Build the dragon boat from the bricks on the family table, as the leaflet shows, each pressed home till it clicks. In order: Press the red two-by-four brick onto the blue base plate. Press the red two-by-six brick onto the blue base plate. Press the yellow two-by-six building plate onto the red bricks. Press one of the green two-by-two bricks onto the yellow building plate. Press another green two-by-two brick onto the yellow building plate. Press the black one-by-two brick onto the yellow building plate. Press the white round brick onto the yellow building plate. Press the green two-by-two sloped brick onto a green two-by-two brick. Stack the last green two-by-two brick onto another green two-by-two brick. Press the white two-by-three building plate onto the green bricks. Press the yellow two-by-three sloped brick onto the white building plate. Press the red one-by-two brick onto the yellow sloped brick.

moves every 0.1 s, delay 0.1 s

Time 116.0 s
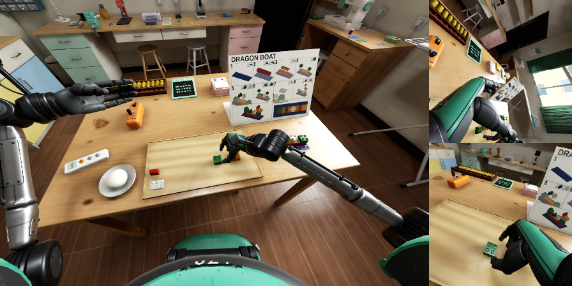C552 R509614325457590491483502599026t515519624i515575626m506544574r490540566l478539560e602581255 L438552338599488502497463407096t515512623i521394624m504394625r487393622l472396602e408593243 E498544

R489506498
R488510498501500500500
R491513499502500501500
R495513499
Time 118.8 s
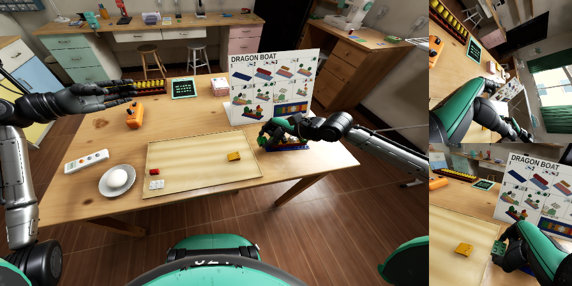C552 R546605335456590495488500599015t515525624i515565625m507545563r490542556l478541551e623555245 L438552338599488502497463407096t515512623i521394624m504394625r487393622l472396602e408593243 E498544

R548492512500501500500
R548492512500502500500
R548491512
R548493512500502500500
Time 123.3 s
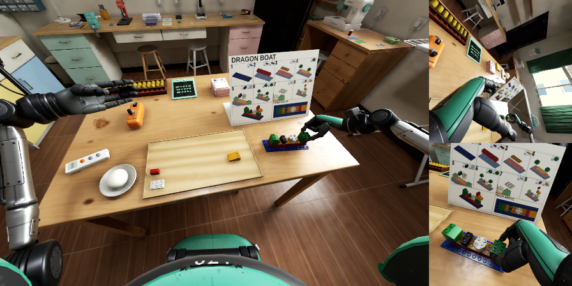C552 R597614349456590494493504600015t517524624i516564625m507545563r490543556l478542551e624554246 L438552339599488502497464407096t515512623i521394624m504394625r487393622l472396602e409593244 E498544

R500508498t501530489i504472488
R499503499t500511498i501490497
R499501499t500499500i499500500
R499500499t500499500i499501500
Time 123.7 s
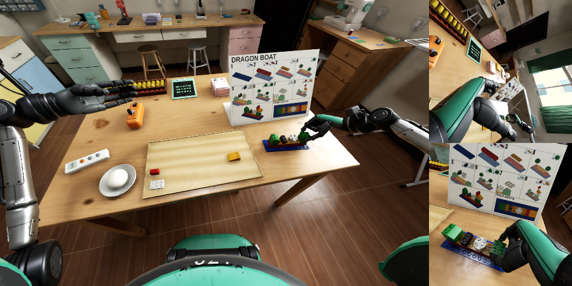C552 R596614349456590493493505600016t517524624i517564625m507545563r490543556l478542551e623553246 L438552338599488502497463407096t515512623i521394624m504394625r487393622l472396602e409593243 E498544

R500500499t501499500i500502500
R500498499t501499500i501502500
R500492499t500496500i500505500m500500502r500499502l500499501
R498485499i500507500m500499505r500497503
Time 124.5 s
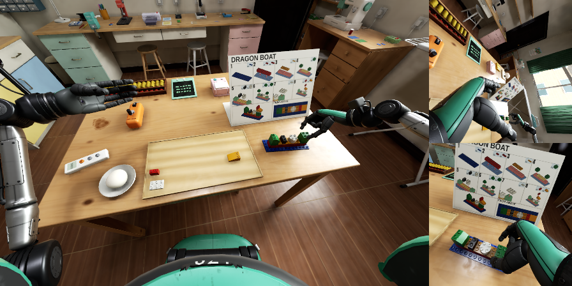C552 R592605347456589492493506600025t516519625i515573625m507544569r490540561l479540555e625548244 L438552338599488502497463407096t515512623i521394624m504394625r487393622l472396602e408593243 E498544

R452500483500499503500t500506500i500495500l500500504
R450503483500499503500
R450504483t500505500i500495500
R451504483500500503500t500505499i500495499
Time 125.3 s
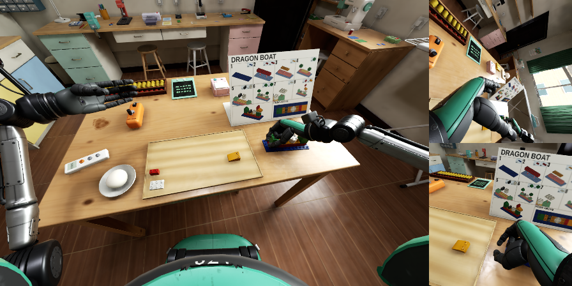C552 R550606333450586492491504599001t516535622i517558623m506543573r490540565l479539559e625551243 L438552338599488502497463407096t515512623i521394624m504394625r487393622l472396602e408593243 E498544

R451504483r500500501l500500501
R451504483500500502500
R451503484501500503500
R451504483500499503500e477533509
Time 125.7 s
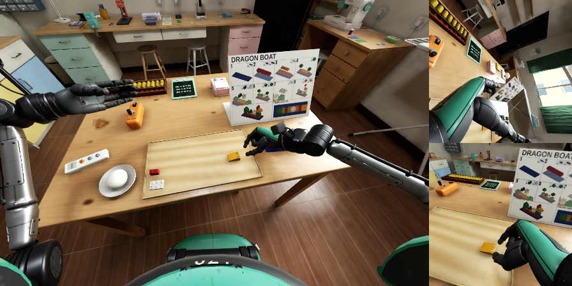C552 R528607325447584491490504599011t515528624i515565625m506543575r490540566l479539560e618564246 L438552338599488502497463407096t515512623i521394624m504394625r487393622l472396602e408593243 E498544

R451504483500499503500e474532510
R451504483
R451504483500499502500
R451504483500499503500
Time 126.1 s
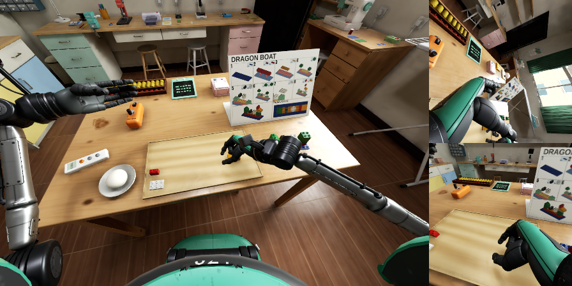C552 R506609318444582491489503599012t515527624i515566625m506543575r490540566l479539560e607579250 L438552338599488502497463407096t515512623i521394624m504394625r487393622l472396602e408593243 E498544

R451504483500499503500
R451504483500500503500
R452504483501500502500
R452504483501499502500e461518502
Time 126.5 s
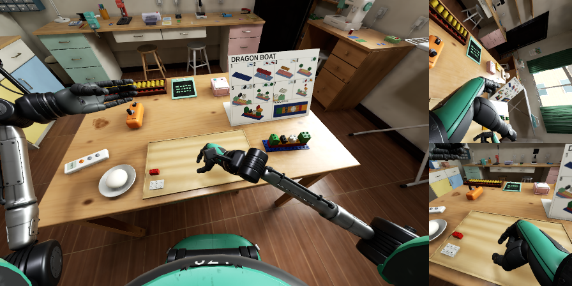C552 R485611311440580490488503599012t515527624i515566625m506543575r490540566l479539560e590592252 L438552338599488502497463407096t515512623i521394624m504394625r487393622l472396602e408593243 E498544

R451504483500499503500e461515502
R452504483500500503500e461513499
R459505485500500502500
R467505488
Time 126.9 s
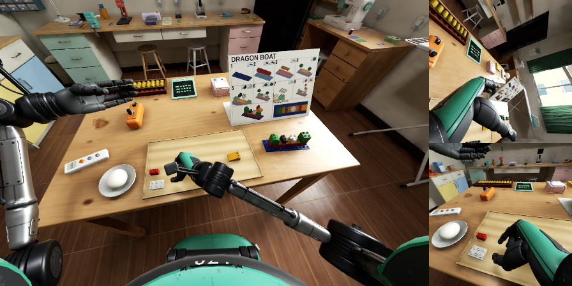C552 R466612305438578490487502599012t515527624i515566625m506543575r490540566l479539560e573599252 L438552338599488502497463407096t515512623i521394624m504394625r487393622l472396602e408593243 E498544

R478507492500500501500
R488507496
R495505498500500501500
hold
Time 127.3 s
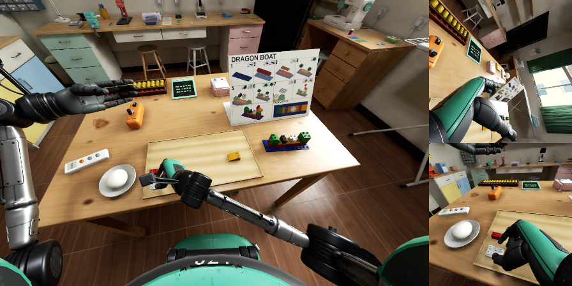C552 R453615300437577490487502599012t515527624i515566625m506543575r490540566l479539560e564601251 L438552338599488502497463407096t515512623i521394624m504394625r487393622l472396602e409593243 E498544

hold
hold
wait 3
R495503500501500500500
R490506500
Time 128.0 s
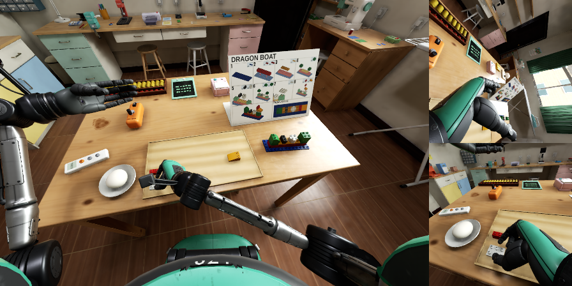C552 R452616300436577490487502599012t515527624i515566625m506543575r490540566l479539560e564601251 L438552338599488502497463407096t515512623i521394624m504394625r487393622l472396602e408593243 E498544

R489510499501500500500
R491513499501501500500
R495512499
R498509500
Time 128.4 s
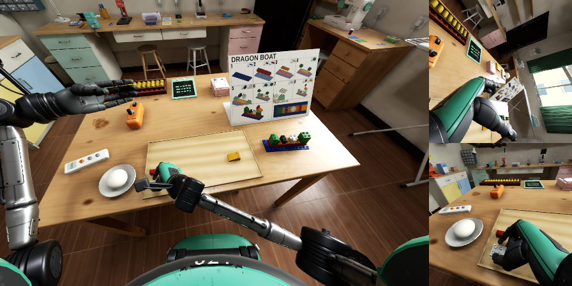C552 R448620300436577491487500599012t515527624i515566625m506543575r490540566l479539560e561602249 L438552338599488502497463407096t515512623i521394624m504394625r487393622l472396602e409593243 E498544

R500505500
R500503500
hold
hold
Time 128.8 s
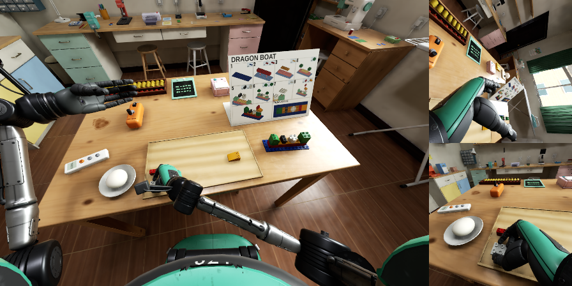C552 R447622300436577492487500599012t515527624i515566625m506543575r490540566l479539560e560602249 L438552338599488502497463407096t515512623i521394624m504394625r487393622l472396602e408593243 E498544

Rt500502500
Rt500507499i501495499m500500498r500500499l500500499
Rt500508498i501494498m500500497r500500497l500500497
Rt500508498i501494499m500500497
Rm500500497r500500497
Rt499506499i500495499m500500497r500500497l501501498
Rt499506498i500494498m500500497l501501498
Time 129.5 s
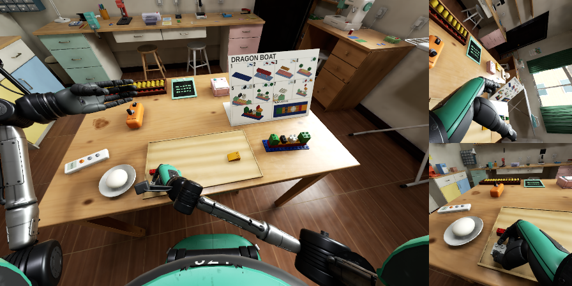C552 R447622300436576492487500599006t517532623i516563625m506544571r490540562l478539557e560602249 L438552338599488502497463407096t515512623i521394624m504394625r487393622l472396602e408593243 E498544

R500502499t499507498i500493498m500500497r500500497l501501498
R501496500t500508498i501492498m500500497l500500498
R505488501m500500497r500501497l500500498e504498506
R515482505t500506498i501494498m500500497l500500498
R526482508t499503499i500498499m500500497l500501498
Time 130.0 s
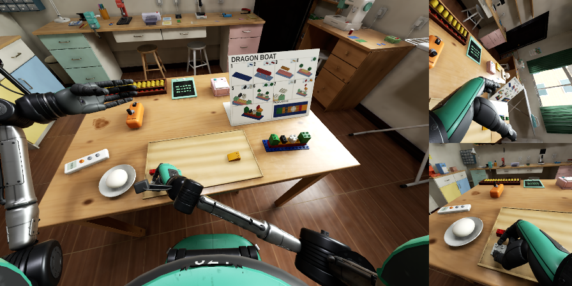C552 R448620300436577492487500599006t516532624i516562625m506544567r490540559l479540554e561602250 L438552338599488502497463407096t515512623i521394624m504394625r487393622l472396602e409593243 E498544

R538486512t499501500i500499500m500501499r500502499l500501499
R547490515500500501500t500502500i500498500m500501501r500501500l500500501
R550493516r500501501e547486502
R550494516t500503499i500497499m500500501e547482502
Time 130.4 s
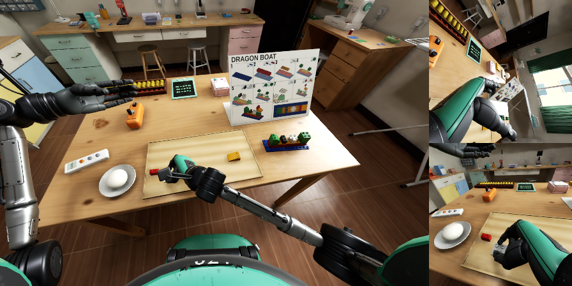C552 R464614305436576492488500599006t515532624i515563625m506544565r490542557l478541552e574599251 L438552338599488502497463407096t515512623i521394624m504394625r487393622l472396602e409593243 E498544

R551495517500501500500t501504499i501496499l501500500e545479499
R551495517t500501499i500498499e544475497
R550495516e543472496
R550495516m500500501e542468495
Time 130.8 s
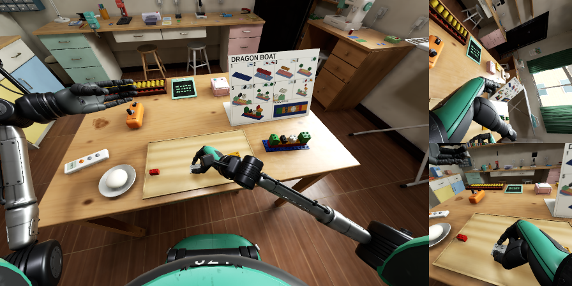C552 R483612311436576493489500599006t516533624i516563625m506544566r490542558l479541553e594590250 L438552338599488502497463407096t515512623i521394624m504394625r487393622l472396602e408593243 E498544

R551495517l500500501e540465494
R551495517500501501500t500502500r500499501e537461494
R551495516e533459493
R551495516e529457494
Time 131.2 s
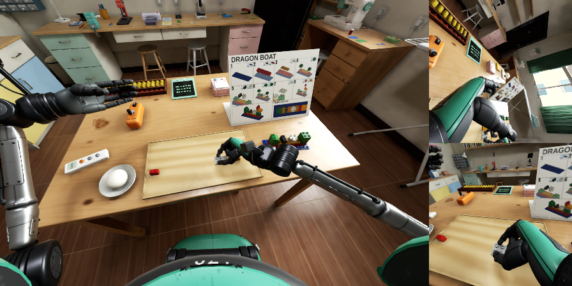C552 R508610319435576493489500599007t515532623i515563625m507544566r490542559l479541554e611575248 L438552338599488502497463407096t515512623i521394624m504394625r487393622l472396602e408593243 E498544

R550495517
R550495517
R551495516
R551495516499501500500
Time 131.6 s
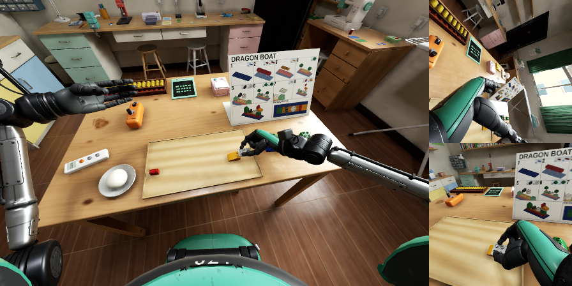C552 R528608325435576494490499599007t515532624i515563625m507544566r490541559l479541554e623556245 L438552338599488502497463407096t515512623i521394624m504394625r487393622l472396602e408593243 E498544

R551495517
R551495516
R550495516500500501500
R550495516
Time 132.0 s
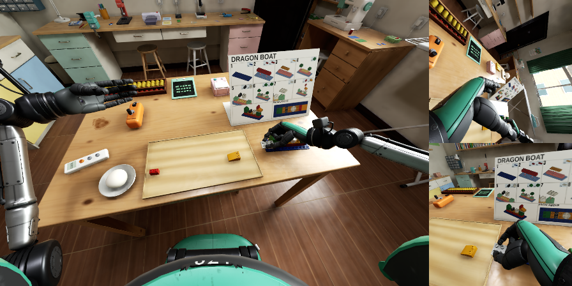C552 R553605333435576494491500600007t515532624i515563625m507544566r490541559l479541554e626544242 L438552338599488502497463407096t515512623i521394624m504394625r487393622l472396602e408593243 E498544

R550494516
R550494516500501501500
R550495516
R549496516
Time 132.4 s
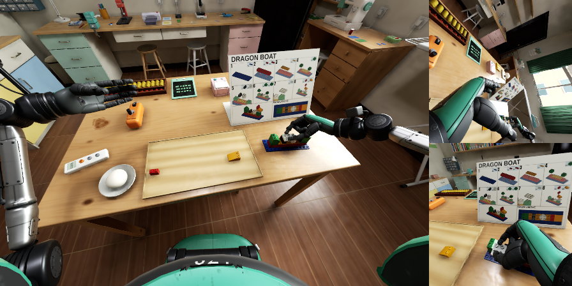C552 R572603340434575494491500600007t515532624i515563625m507544566r490541559l479541554e627542241 L438552338599488502497463407096t515512623i521394624m504394625r487393622l472396602e408593243 E498544

R542498514
R533501510
R521504507
R512506504
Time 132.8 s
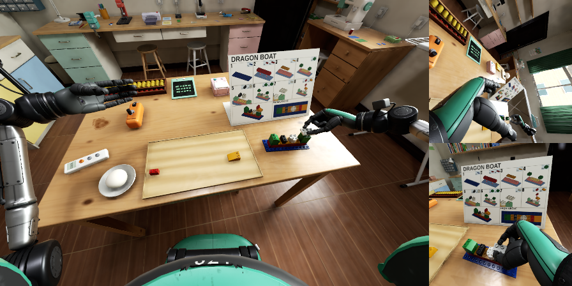C552 R594602346433574495492500600007t515532624i515563625m507544566r490541559l479541554e625547244 L438552338599488502497463407096t515512623i521394624m504394625r487393622l472396602e408593243 E498544

R505506502
R502504500
R500502500
hold
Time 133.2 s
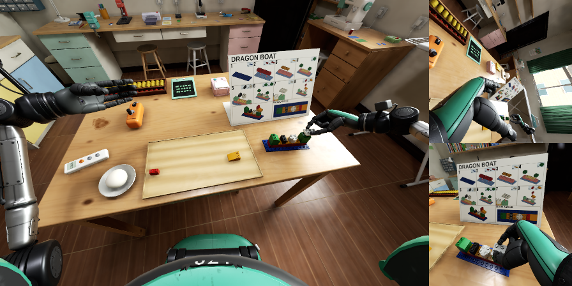C552 R597605347433574494492500600007t515532624i515563625m507544566r490541559l479541554e624550245 L438552338599488502497463407096t515512623i521394624m504394625r487393622l472396602e408593243 E498544

hold
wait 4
R499500500
R499501501498500498500
R499502501
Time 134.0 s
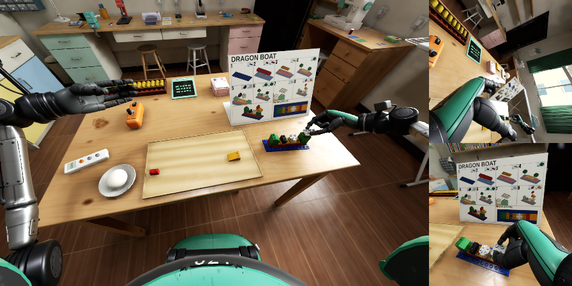C552 R597605347434575495492500600007t515532624i515563625m507544566r490541559l479541554e624550245 L438552338599488502497463407096t515512623i521394624m504394625r487393622l472396602e408593243 E498544

R499502501499500499500
R499502500
R500502500
hold
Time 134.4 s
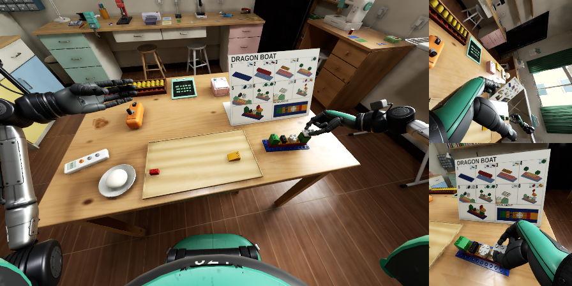C552 R596606348435576493492502600007t515532624i515563625m507544566r490541559l479541554e624551246 L438552338599488502497463407096t515512623i521394624m504394625r487393622l472396602e408593243 E498544

R500502500
R500503500
R500504499
R500505499
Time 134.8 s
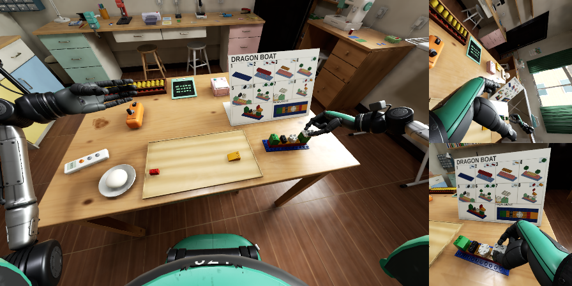C552 R597607348435576493492502600007t516532624i515563624m507544566r490541559l479541554e624551246 L438552338599488502497463407096t515512623i521394624m504394625r487393622l472396602e408593243 E498544

R500507499t500503499i501497499
R500509498501500500500t500505499i501496499m500500499r499501499l500500499
R500510498503500500500i500495499m500500498r499501498l500501498
R499511497504500500500t499507498i500493498m500500497
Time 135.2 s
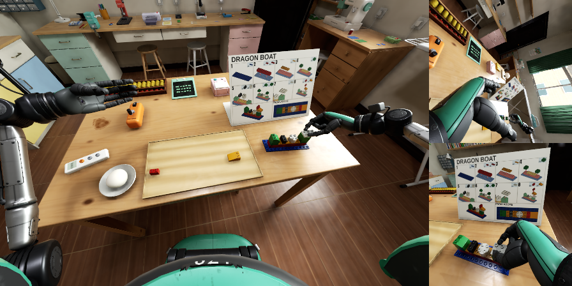C552 R597608348435576494492501600006t517532624i516563624m507544566r490542559l478541554e624552246 L438552338599488502497463407096t515512623i521394624m504394625r487393622l472396602e409593244 E498544

R499512497505500500500t499508498i501492498m500501498r500501498l500501498
R499513497504500500500i501492498r500501498
hold
Rm500500499
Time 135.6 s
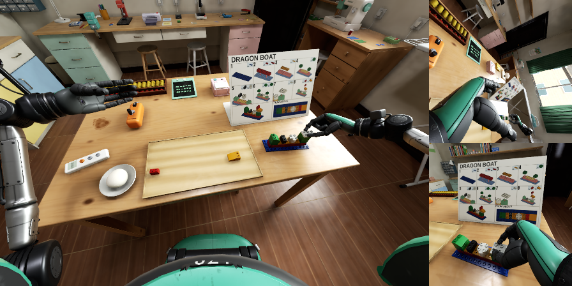C552 R597608348434575500492493599006t519534623i517564625m507545563r490543557l478542551e624553245 L438552339599488502497464407096t515512623i521394624m504394625r487393622l472396602e409593244 E498544

hold
hold
R497507500499500500500
R497502501
R497500501t497503499i500494498m500499503r500499502l500499501
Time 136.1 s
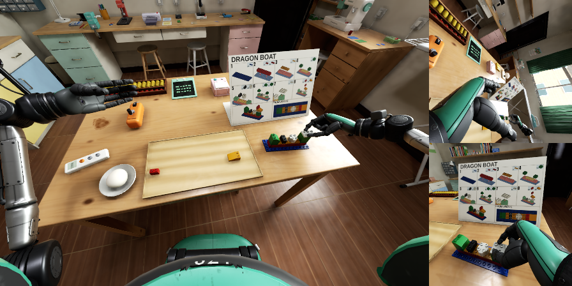C552 R597608348434575500492493599006t519534623i516564625m507545563r490543556l478542551e624552244 L438552338599488502497463407096t515512623i521394624m504394625r487393622l472396602e409593244 E498544

R498499501t496497500i499500499m500498507r500499504l501499503
R499498500t497493501i499505501m500499507r500497507l501498507
R499497500t497493501i499505501r500498507l501498506
R499492500t498487501i500509501m500500502r500499505
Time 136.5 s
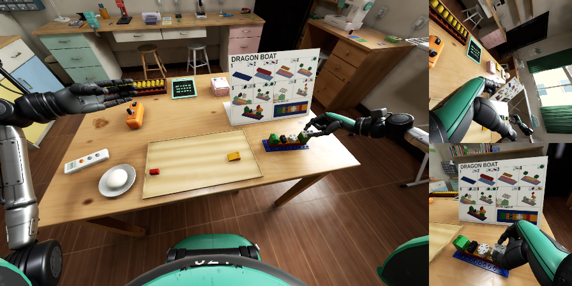C552 R597607347434575499492494599010t516530624i515566625m507543569r490540562l479540556e624552244 L438552338599488502497463407096t515512623i521394624m504394625r487393622l472396602e408593243 E498544

R498486500500499500500i500507500m500500502l500500502
R491484498500494499500m500500502r500500502
R483485497500488497500t500498500m500500504l500500501
R478490496500481495500e494508515
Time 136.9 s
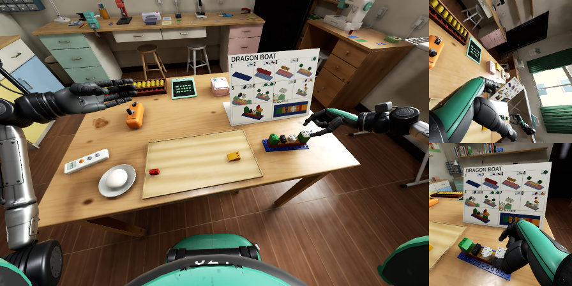C552 R595603347435576497488494599024t515519624i515574626m507543571r490540565l478539559e625550244 L438552338599488502497463407096t515512623i521394624m504394625r487393622l472396602e408593243 E498544

R476495497501475495500e489515523
R475499497502473494500e486517528
R475502496502472494500e485515529
R475502496503472494500
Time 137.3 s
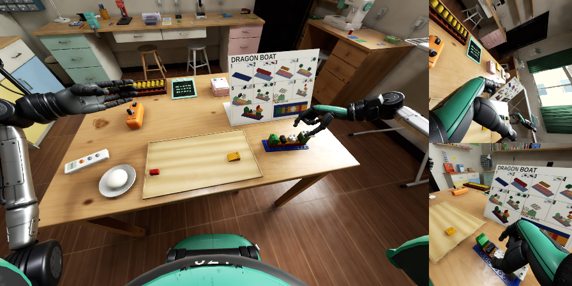C552 R584601345448582476451494587025t515519624i515574626m507543574r490540566l478539559e621555252 L438552338599488502497463407096t515512623i521394624m504394625r487393622l472396602e408593243 E498544

R474502496503472495500
R474502495504472495500
R474503495504472495500
R474502495505473496500
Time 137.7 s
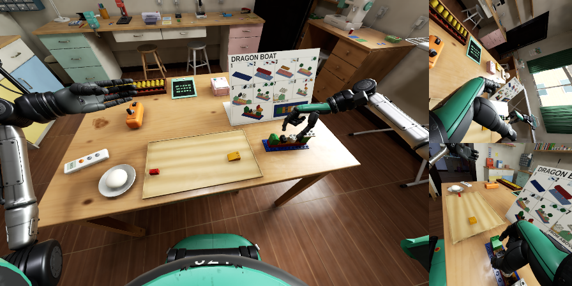C552 R573602342468587462419496558025t515519624i515574626m507543574r490540566l478539559e613559264 L438552338599488502497463407096t515512623i521394624m504394625r487393622l472396602e408593243 E498544

R474502494505473497500
R474502494505472497500
R474502494506472498500
R474503494506473499500
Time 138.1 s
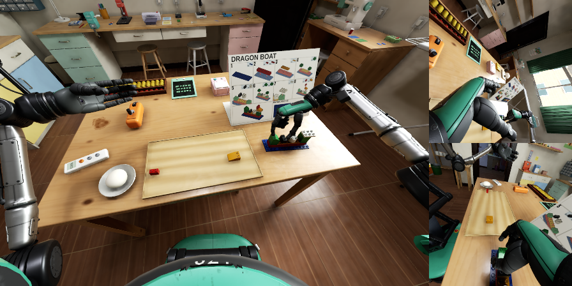C552 R563603340489591460402497520025t515519624i515574626m507543574r490540566l478539559e605561275 L438552338599488502497463407096t515512623i521394624m504394625r487393622l472396602e408593243 E498544

R474503493506473499500e482498517
R474502493506472499500
R475502493506472500500
R475503492506473501500
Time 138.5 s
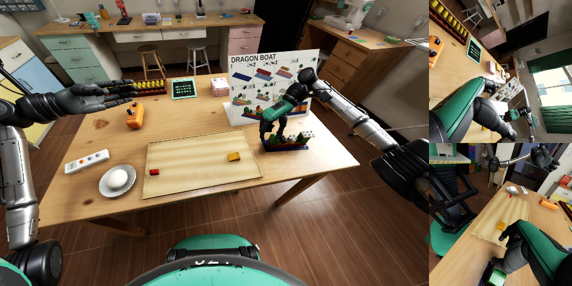C552 R552605337506594467403498478025t515519624i515574626m507543574r490540566l478539559e597561282 L438552338599488502497463407096t515512623i521394624m504394625r487393622l472396602e408593243 E498544

R475503492506473502500
R475503493506472503500e486494513
R476502493505472503500e488488514
R477502492505473503500e487488513
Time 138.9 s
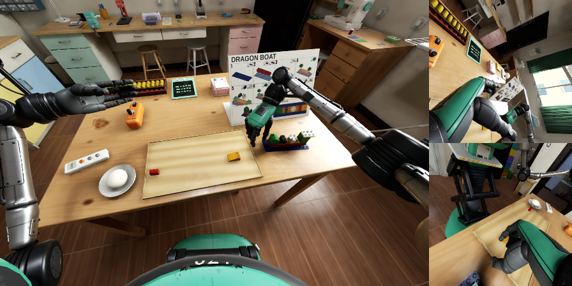C552 R542606335513597481420499440025t515519624i515574626m507543574r490540566l478539559e590561288 L438552338599488502497463407096t515512623i521394624m504394625r487393622l472396602e408593243 E498544

R476502492504473504500e486488512
R476502493504472505500e485487512
R477503493503472505500e484488512
R477503493503473506500e484487511
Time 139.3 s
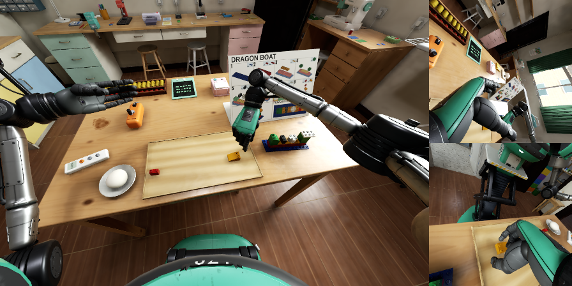C552 R531607332513599493452500412025t515519624i515574626m507543574r490540566l478539559e584556293 L438552338599488502497463407096t515512623i521394624m504394625r487393622l472396602e408593243 E498544

R477504493502473506500e483490510
R477504493502473506500e481490510
R478506493501473506500e480493508
R481506495501476506500e482491507
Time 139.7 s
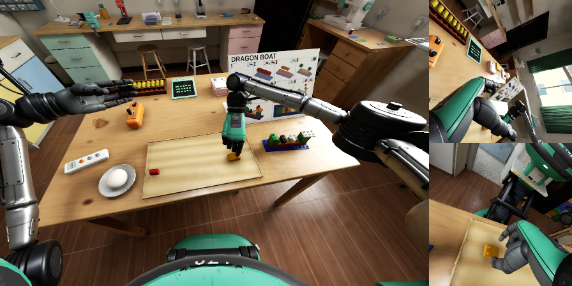C552 R522609330507600499486500401025t515519624i515574626m507543574r490540566l478539559e576551298 L438552338599488502497463407096t515512623i521394624m504394625r487393622l472396602e408593243 E498544

R485508496500481504500e484493506
R491510498500490502500
R495511499500497501500
R498507499
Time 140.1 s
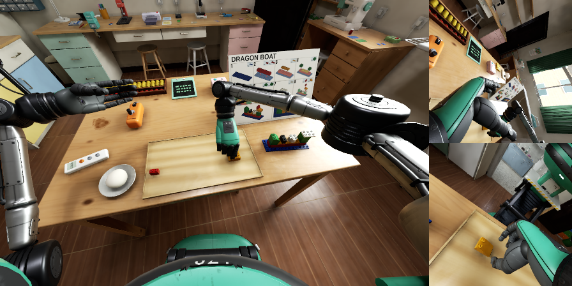C552 R515613328500600501514501401025t515519624i515574626m507543574r490540566l478539559e570548300 L438552338599488502497463407096t515512623i521394624m504394625r487393622l472396602e409593243 E498544

hold
R500500500
hold
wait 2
R507501501
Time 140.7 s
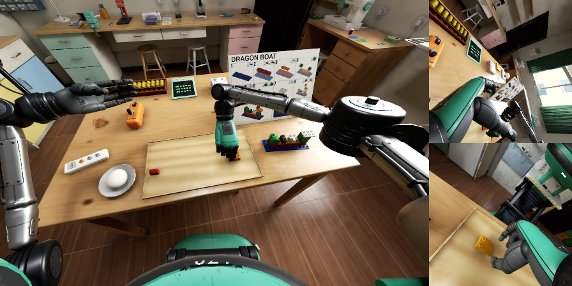C552 R515615328500600501514501401025t515519624i515574626m507543574r490540566l478539559e569549300 L438552338599488502497463407096t515512623i521394624m504394625r487393622l472396602e408593243 E498544

R514504501
R516508502499499500500
R514512502
R509513501
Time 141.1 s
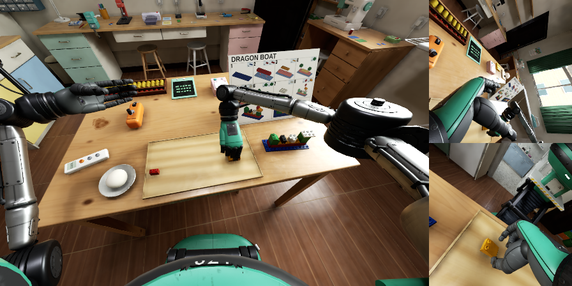C552 R519616329500600500515501401025t515519624i515574626m507543574r490540566l478539559e571550299 L438552338599488502497463407096t515512623i521394624m504394625r487393622l472396602e408593243 E498544

R504512500t500504500i500497500
R501509500t500506500i500494500
R500506500t500506500
R500503500t500505500i500494500
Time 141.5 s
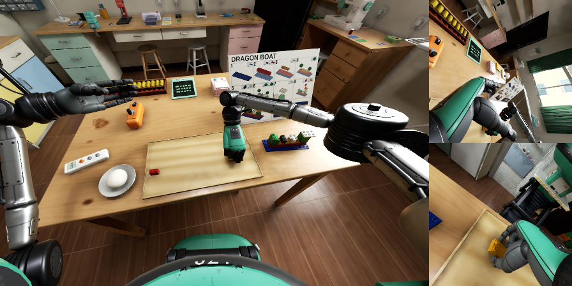C552 R522622329500600500515500401021t515522625i515572626m507543574r490540566l478539559e572552298 L438552338599488502497463407096t515512623i521394624m504394625r487393622l472396602e408593243 E498544

Rt500505500i500494500
Rt501507498i501492498
Rt502521493i503478492m500500497r500500498l501500498
Rt504535486i506466485r500500497
Rt504538484i506465483m500500497l501500497
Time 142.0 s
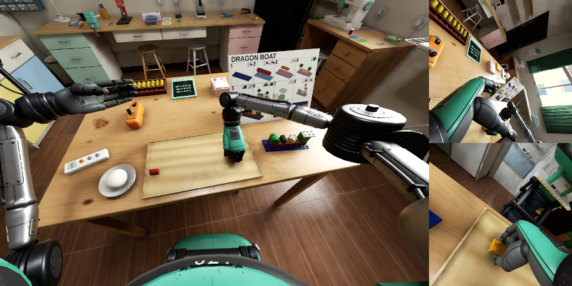C552 R522622329500600500515500401014t515526624i515566625m507543573r490540565l479539558e572553298 L438552338599488502497463407096t515512623i521394624m504394625r487393622l472396602e408593243 E498544

R500498500t504538483i507464483m500500497r500500497
R501492500m500500497r500500497l501500498
R503486500500501500500m500500497l501500498
R507483502500507500500m500500497r500500497l500500498
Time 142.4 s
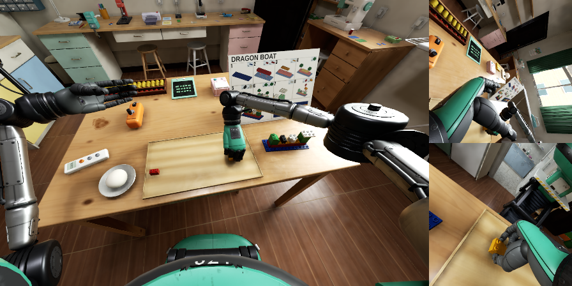C552 R522621329500600500515500401013t515527624i515567625m507543569r490540562l479539556e572552298 L438552338599488502497463407096t515512623i521394624m504394625r487393622l472396602e408593243 E498544

R512484503500514500500e517491497
R517486504500521500500t505537484m500500497r500501497l500500498e523492494
R520487505500526500500e528495491
R522489505499528501500m500500497r500501498l500501498e530498489
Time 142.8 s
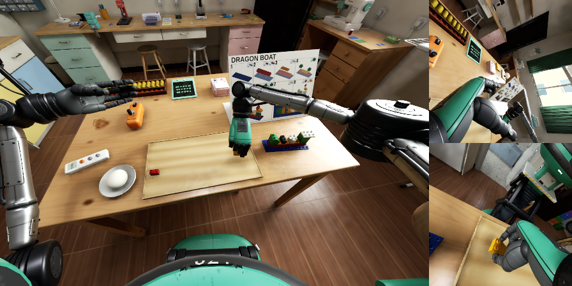C552 R527615330500600501496501400013t515527624i515567625m507543566r490540559l479539554e579549297 L438552338599488502497463407096t515512623i521394624m504394625r487393622l472396602e409593243 E498544

R522490505499528501500e530498487
R522492505500528500500e529497485
R522493505500528500500t504537484m500502499r500501499l500501499
R522492506500529500500
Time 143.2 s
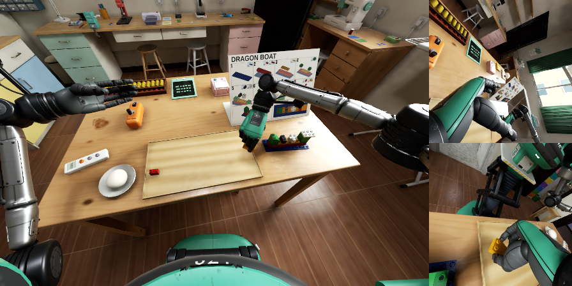C552 R538610333500600500450500413013t515527624i515567625m507543563r490541557l478540552e592548291 L438552338599488502497463407096t515512623i521394624m504394625r487393622l472396602e408593243 E498544

R523492505500529500500
R523492505500528501500r499502499l500501500
R522492506500528501500
R522493506500528500500e524492477
